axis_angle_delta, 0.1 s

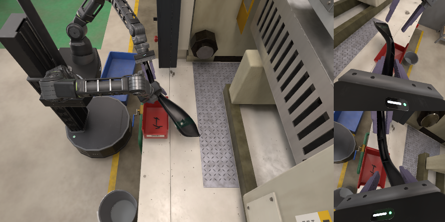R 590 -314 1073, 29 41 -87, 82 36 44, 68. L 544 -165 1047, 26 -64 -72, -95 -31 -7, 32. Camera 627 -937 1937, 1 53 -85, 100 0 1

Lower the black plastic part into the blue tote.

right position: -0.1 -2.4 0.7; rotation: -0.16 -0.02 -0.99 8.7
left position: -1.1 -0.5 0.7; rotation: -0.46 0.84 0.30 9.1; gripper: 0.0
